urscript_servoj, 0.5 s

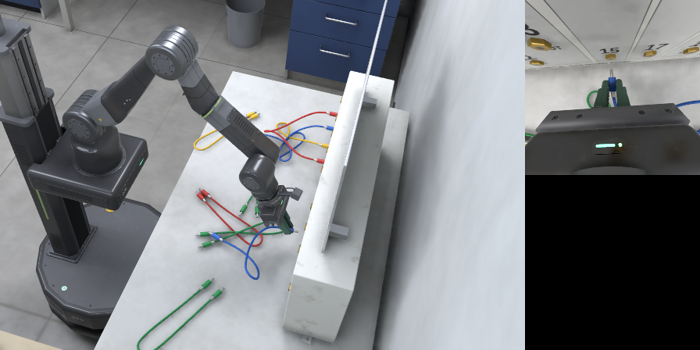R joints 5 48 78 5 27 -10, 702 -110 877, 46 0 -89, 1 -100 0, 12. Torso joints 430. Base. Camera 805 -1040 2190, -13 64 -76, 96 27 6
servoj([0.0847, 0.8415, 1.3600, 0.0936, 0.4627, -0.1708])
rq_move(227)
set_torso([0.430])
set_base([0.000, 0.000, 0.0000])

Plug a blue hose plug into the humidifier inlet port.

servoj([0.0844, 0.8455, 1.3529, 0.0932, 0.4645, -0.1687])
rq_move(255)
set_base([0.000, 0.000, -0.0002])
